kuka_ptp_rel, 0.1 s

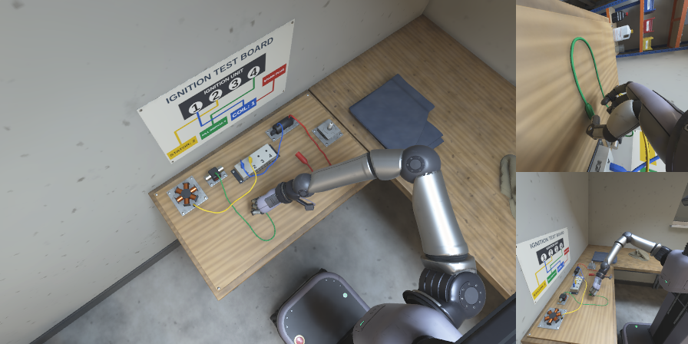R joints 111 32 41 99 -44 -5 -74, 546 -17 23, 48 3 -87, 2 100 4, 14, tips 15 21 91, 15 58 91, 5 36 62, -8 34 55. Torso joints 726. Base. Camera 336 176 1015, 28 -24 -93, -65 -76 1

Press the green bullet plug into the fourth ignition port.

PTP_REL {A1 -0.78, A2 -0.04, A3 0.13, A4 -0.33, A5 -0.21, A6 0.29, A7 -0.23}
GRIP(13.9)
